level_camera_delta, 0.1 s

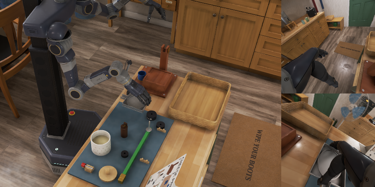R 30 1335 1423, 7 99 15, 91 0 -42, 96, tips 15 -21 119, 21 114 120, 4 114 123, -12 114 118, -28 103 103. L 137 1158 1984, 13 95 -30, -90 -1 -43, 96, tips 15 12 123, 21 -106 124, 4 -106 125, -13 -107 122, -28 -104 102. Base. Camera 1450, 2 68 74, 100 -3 0

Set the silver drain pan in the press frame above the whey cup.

R535493541499499499500t497517505i500489504m500491502r501494502l500501500 L500500500 B500500500
